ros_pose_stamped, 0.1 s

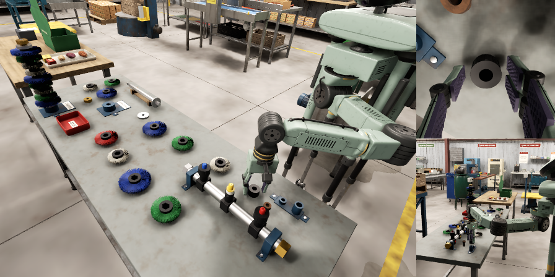R 709 115 33, 0 0 -100, 85 -53 0, 52. Base. Camera 1126 441 617, -44 -66 -61, -85 52 5
pose: {position: {x: 0.7087, y: 0.1155, z: 0.0326}, orientation: {x: 0.873, y: 0.487, z: 0.000, w: 0.000}}
gripper: {position: 0.0522}
base: {forward: 0.0000, left: 0.0000, turn_left: 0.000}

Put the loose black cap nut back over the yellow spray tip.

pose: {position: {x: 0.7087, y: 0.1155, z: 0.0266}, orientation: {x: 0.873, y: 0.487, z: 0.001, w: 0.000}}
gripper: {position: 0.0271}
